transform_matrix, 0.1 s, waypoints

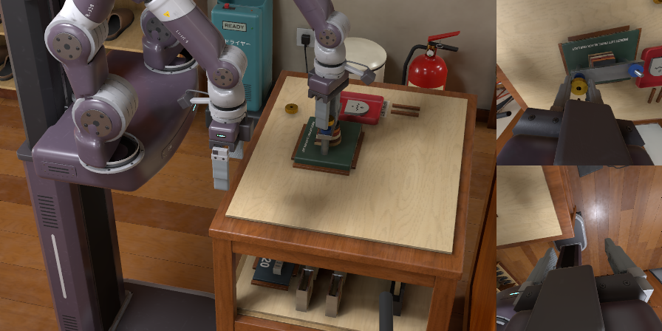R 298 -175 195, -1 0 -100, 0 -100 0, 94. L 438 140 126, -1 0 -100, 36 93 0, 30. Base. Camera 659 -1408 1162, -20 77 -60, 97 25 -1
right matrix: 1.000 0.000 -0.005 0.298 0.000 -1.000 -0.002 -0.175 -0.005 0.002 -1.000 0.195; gripper: 0.094
left matrix: -0.934 0.357 -0.005 0.438 0.357 0.934 -0.001 0.140 0.005 -0.003 -1.000 0.126; gripper: 0.030
base: 0.000 0.000 0.000

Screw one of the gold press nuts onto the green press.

right matrix: 1.000 0.000 -0.001 0.299 0.000 -1.000 -0.001 -0.175 -0.001 0.001 -1.000 0.194
left matrix: -0.930 0.367 -0.006 0.438 0.367 0.930 -0.001 0.140 0.005 -0.003 -1.000 0.118; gripper: 0.021
